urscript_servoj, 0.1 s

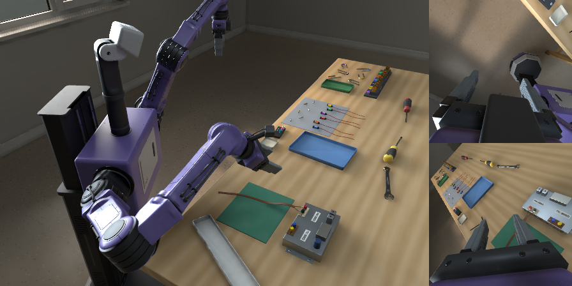R joints 125 56 86 114 77 69 28, 534 -108 183, 62 46 -64, 39 -89 -26, 55. L joints 155 -13 -78 74 85 -143 -10, 333 483 309, 0 0 -100, 0 -100 0, 94. Torso joints 521. Base. Camera 461 -931 796, -9 82 -56, 99 10 -2
servoj([2.1741, 0.9751, 1.4970, 1.9845, 1.3511, 1.1985, 0.4964]) # right
rq_move(106) # right
servoj([2.7129, -0.2229, -1.3589, 1.2936, 1.4770, -2.4918, -0.1738]) # left
rq_move(0) # left
set_torso([0.521])
set_base([0.000, 0.000, 0.0000])

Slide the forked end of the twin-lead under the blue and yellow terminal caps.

servoj([2.2306, 0.8811, 1.4291, 1.9469, 1.2388, 1.3306, 0.6526]) # right
rq_move(117) # right
servoj([2.7133, -0.2224, -1.3584, 1.2933, 1.4774, -2.4926, -0.1730]) # left
set_base([0.000, 0.000, -0.0003])
